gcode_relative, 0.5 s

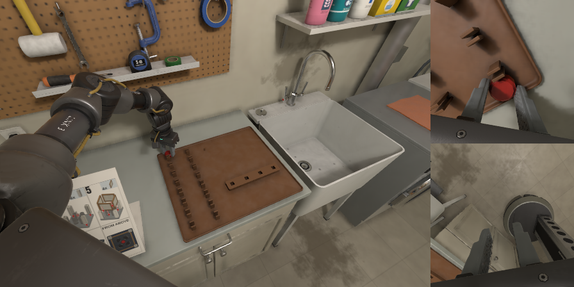R 341 -391 1198, 0 0 -100, -94 -33 0, 30. L 584 479 907, 0 0 -100, -6 100 0, 36. Base. Head 25 46. Camera 124 34 1588, 63 29 -72, 42 -91 0

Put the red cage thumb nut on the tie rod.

T2 G91 G1 X-0.7 Y-0.6 Z18.6 A0.0 B0.0 C0.0 S22.6
